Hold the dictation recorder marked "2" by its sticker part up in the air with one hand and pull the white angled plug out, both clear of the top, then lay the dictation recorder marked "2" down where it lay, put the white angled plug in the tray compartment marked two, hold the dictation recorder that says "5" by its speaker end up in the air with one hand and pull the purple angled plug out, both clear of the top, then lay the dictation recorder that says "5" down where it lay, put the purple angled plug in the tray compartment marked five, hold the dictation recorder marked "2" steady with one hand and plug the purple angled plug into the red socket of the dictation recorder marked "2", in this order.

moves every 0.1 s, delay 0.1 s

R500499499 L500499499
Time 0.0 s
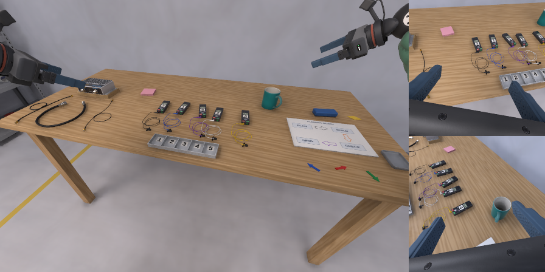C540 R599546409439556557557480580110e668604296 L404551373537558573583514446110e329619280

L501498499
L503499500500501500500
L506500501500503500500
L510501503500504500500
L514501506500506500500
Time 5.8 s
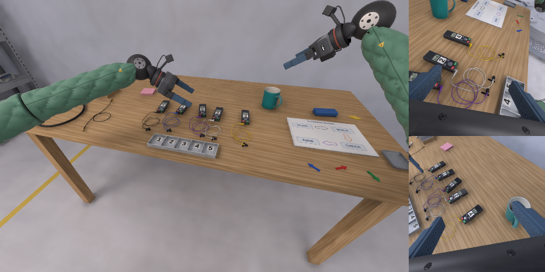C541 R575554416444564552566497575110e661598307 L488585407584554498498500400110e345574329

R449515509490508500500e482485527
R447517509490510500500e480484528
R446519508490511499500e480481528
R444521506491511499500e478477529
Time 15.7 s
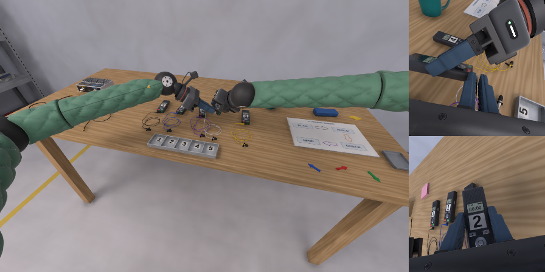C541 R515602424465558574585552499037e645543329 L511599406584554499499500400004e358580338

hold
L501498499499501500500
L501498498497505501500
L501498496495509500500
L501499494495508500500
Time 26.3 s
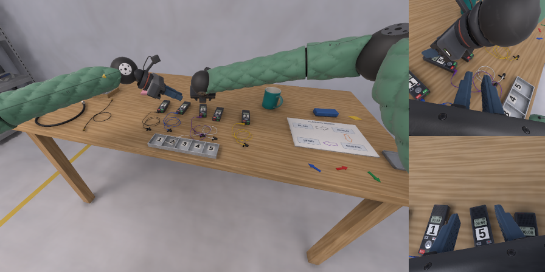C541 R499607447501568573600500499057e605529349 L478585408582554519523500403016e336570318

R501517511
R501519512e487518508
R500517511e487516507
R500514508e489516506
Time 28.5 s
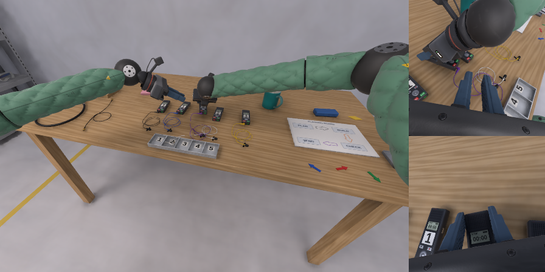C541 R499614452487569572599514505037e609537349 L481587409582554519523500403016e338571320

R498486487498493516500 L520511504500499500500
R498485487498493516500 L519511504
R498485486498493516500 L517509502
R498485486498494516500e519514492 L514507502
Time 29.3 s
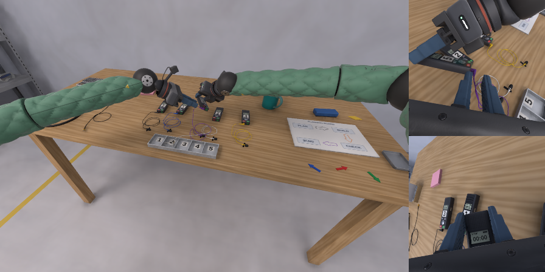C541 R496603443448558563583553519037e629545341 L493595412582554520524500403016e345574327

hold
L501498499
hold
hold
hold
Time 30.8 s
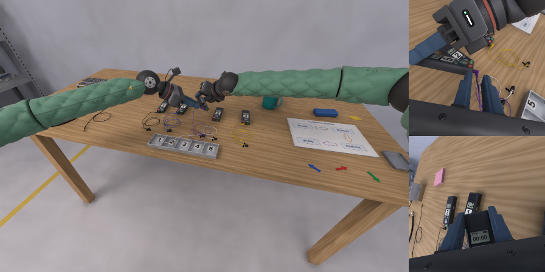C541 R496603443447557562582554520037e629546341 L495597413582554520524499403016e347575329

L507503500
R500498498 L505501499
L503500499
L502499499
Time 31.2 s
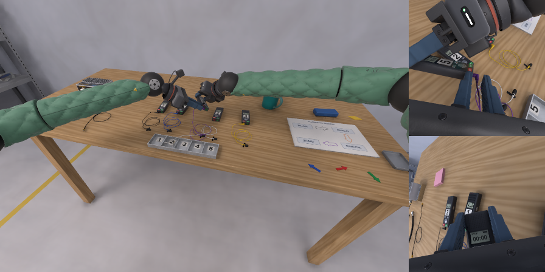C541 R495603442447557562582554520037e629546341 L498599414582554519524499403016e349576331

L502498499500500500484
hold
L501498499
hold
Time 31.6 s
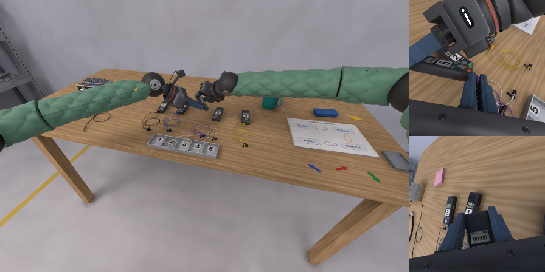C541 R495603443447558562582554520037e629546341 L498599414582554519524499403004e349576331

L501498499500501500500
L501499498498505499500
L501499497495509499500
L502499495495508499500
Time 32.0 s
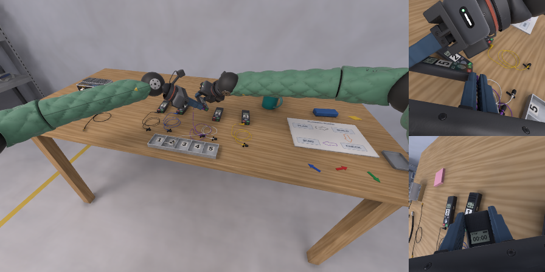C541 R495603443447558562582554520037e629546341 L498599414583554516521498402004e350577331

L504498492497504499500
L504498487
L505498484e501501501
L505499483
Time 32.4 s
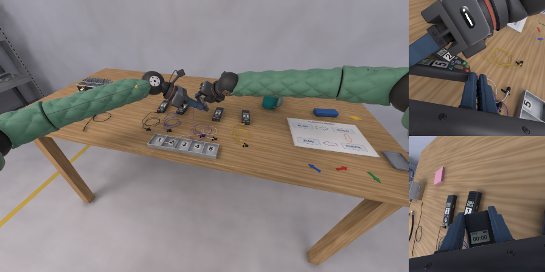C541 R495603442447558562582554520037e629545340 L498599412584554509515493401004e351579332

L504499486
L503498490
L502498493
hold
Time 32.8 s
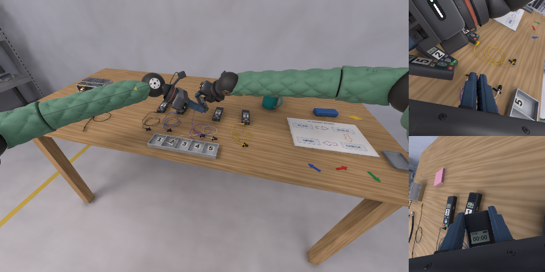C541 R495602443447557562582554520037e629546341 L500599406584554507514492401004e350578331

hold
hold
R501501501500501497500 L501499496500501500500
R502504505501503493500 L501500493501502500500
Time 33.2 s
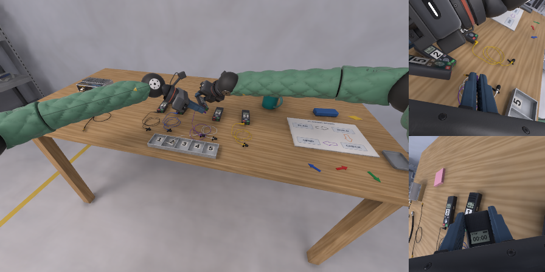C541 R495602443447557562582554520037e629546341 L500599406584554507514492401004e349578331

R502507508501505489500e478493511 L501502489501504501500
R503510510501506485500e474489512 L500503484501506501500
R504510511502507483500e469489514 L501505479501508501500
R504510511502507483500e467491514 L501506476501508501500
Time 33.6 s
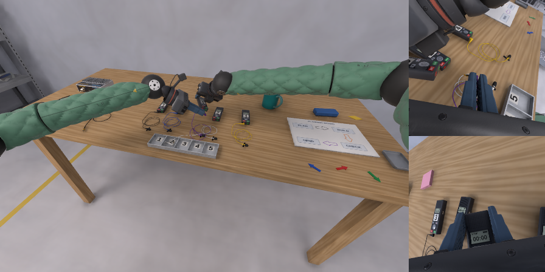C541 R496606446459564566590541515037e623542344 L500600401584554503508494401004e349579330

R504510511502507484500e467492513 L503506473501508501500
R505509510502507484500e466494513 L504506473501508501500
R505507510502506485500e467495512 L505505472500508500500
R504509508501506486500e467500512 L506505472500508500500
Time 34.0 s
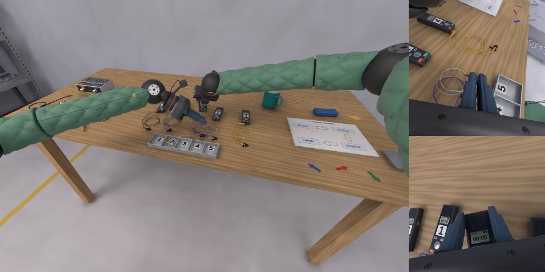C541 R498611451482568571598519507037e611537348 L501603391583555495497495400004e348581328

R502511507501505489500e471504510 L507505473501506501500
R502514505501504492500e475507509 L509504473501506501500
R502513503501502495500 L508504475500505501500
R501511500 L507504477500504500500
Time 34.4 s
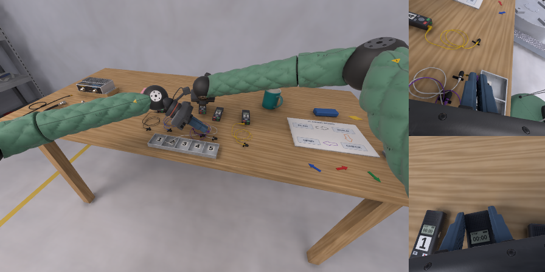C541 R499617455500569572600501500037e600536352 L504606378582556486486496401004e348583328

R501507499 L506505480501504500500
R501504499 L506504482501504500500
L505503485500503501500
R501499499500500500520 L504503487500502501500
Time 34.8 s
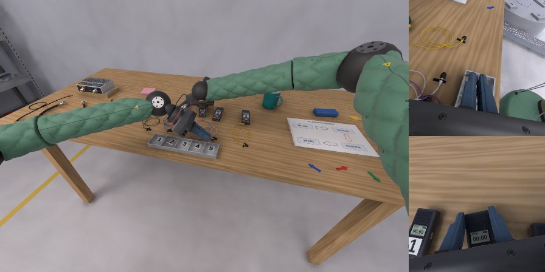C541 R499620455500569573600500500037e600537352 L506609371581556482481497402004e348584328

L503502489500502500500
L503501492500502500500
L502500495
R501497498 L502500496
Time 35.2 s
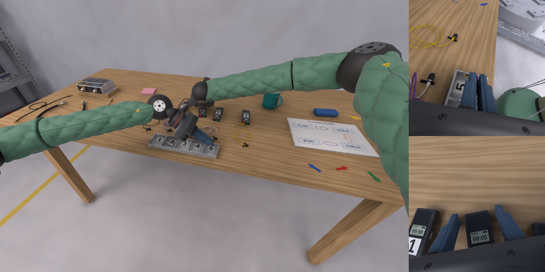C541 R499621455500569573600500500057e600538352 L507610367580556480478496402004e348585328

R501492496
R501485493
R503474487500501500500e502487497
R507468481499503500500
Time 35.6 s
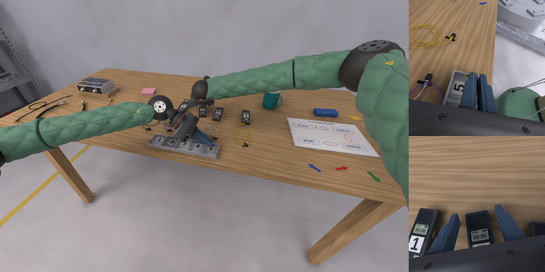C541 R499617454500569573600500500057e602534351 L507610366580556480478496403004e348585327

R519469478497507500500
R532481477495511501500
R540489479494514501500e518494492
R540495481493514501500e516496493
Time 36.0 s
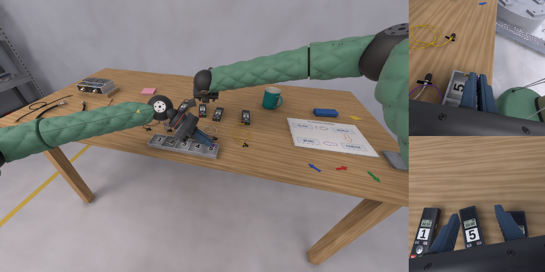C541 R506607446506571570600500491057e608528348 L507610367580556480478496403004e348585328

R531497486495511501500e511498495
R521499490497507500500e506503498
R511499494498504500500
hold
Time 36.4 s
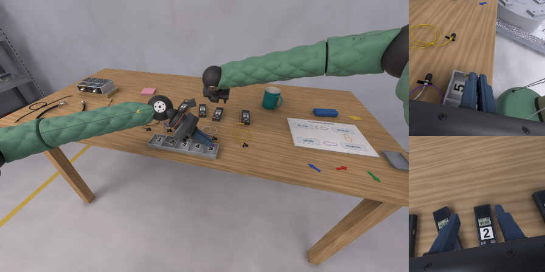C541 R519606440516576563597500475057e615525344 L507610367580556480478496403004e348585328

hold
hold
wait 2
R502499499
hold
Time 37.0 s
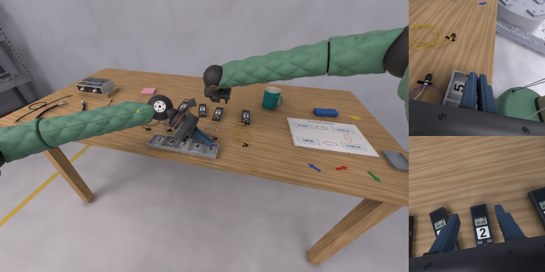C541 R520606440517577562597500474057e615525344 L507610367580556480478496403004e348585328

hold
hold
L501504499
L501509499e503505501
L501512500e503506501
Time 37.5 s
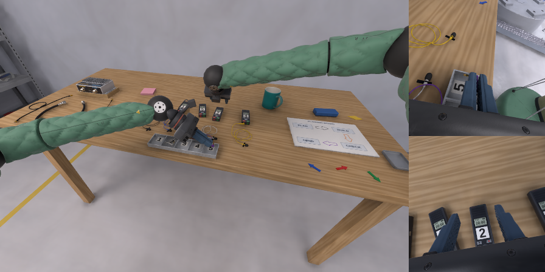C541 R520606440517577562597500474057e615525344 L507612367580556480478496403004e348586327

L501512500
L501512499
L501508499
L501505499499501500500
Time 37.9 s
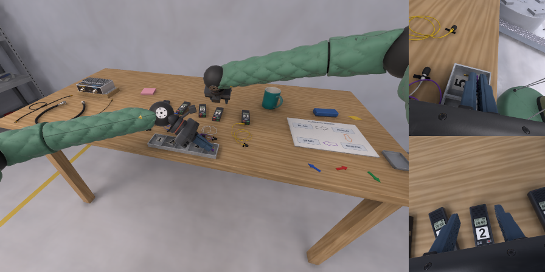C541 R520606440517577562597500474057e615525344 L507618367580556480478496403004e348588327

R501498499 L501502499
L501501499500500500500
L500499499501500500512
R500498499
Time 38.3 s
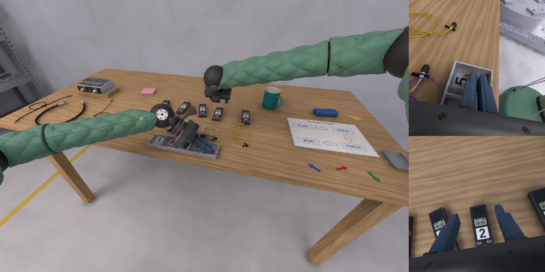C541 R520606440517577562597500474057e615525344 L507619367580556479477496403004e349589327

hold
hold
hold
L501499499
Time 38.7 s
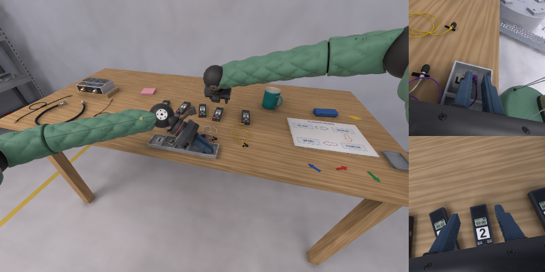C541 R520606440517577562597500474057e615525344 L507618367580556479477496403016e348589327

hold
L498495499
L494491500
L489487502
L487485503
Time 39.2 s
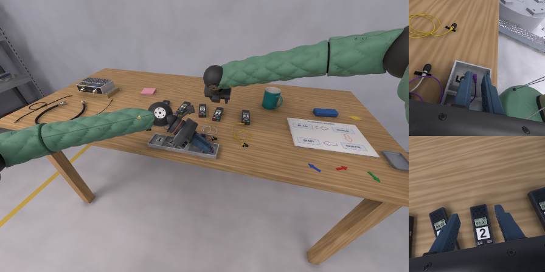C541 R520606440517577562597500474057e615525344 L504616367580556479477496403016e346588325

L489486503
L492490502
L496494500
hold
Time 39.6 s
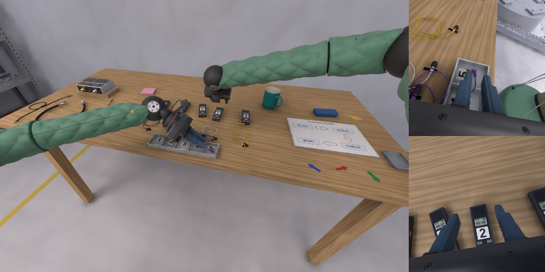C541 R520606440517577562597500474057e615525344 L500612369580556479477496403016e344586324

hold
hold
R502503501 L503502498501497500500
R502509504 L506505498502495499500
R503517508 L507508497503494499500
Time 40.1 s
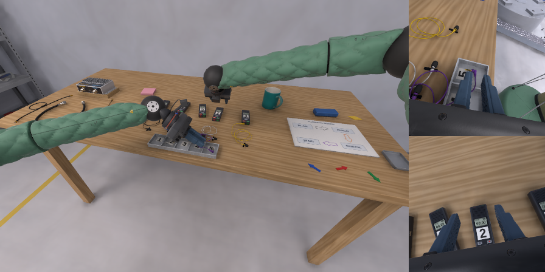C541 R520607440517577562597500474057e615526345 L501613368581556481480497402016e344586323

R503521510 L508508497504493499500
R503521509500499500500 L509508497504494499500
R503517507e491515507 L509507497503496499500e504503503
R503512506 L509505497501498499500e505502505
